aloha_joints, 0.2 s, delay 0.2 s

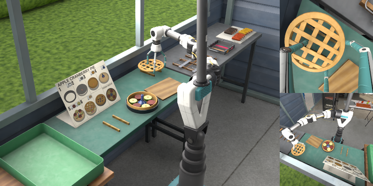R joints 97 48 -93 35 -88 90 -13, 689 -522 57, 0 0 -100, -100 0 0, 139, tips 0 -77 200, 65 38 201, -66 38 201. Torso joints 279. Base. Camera -766 1474 1355, 53 -66 -53, -78 -63 0
[1.697, 0.839, -1.622, 0.609, -1.542, 1.562, -0.233, 0.80, 0.000, -0.077, 0.200, 0.065, 0.038, 0.201, -0.066, 0.038, 0.201, 0.279, 0.000, 0.000, 0.000]

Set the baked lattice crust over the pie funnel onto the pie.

[1.824, 0.980, -1.693, 1.068, -1.507, 1.613, 0.081, 0.71, 0.000, -0.064, 0.202, 0.049, 0.028, 0.202, -0.049, 0.028, 0.202, 0.277, 0.000, 0.000, 0.000]
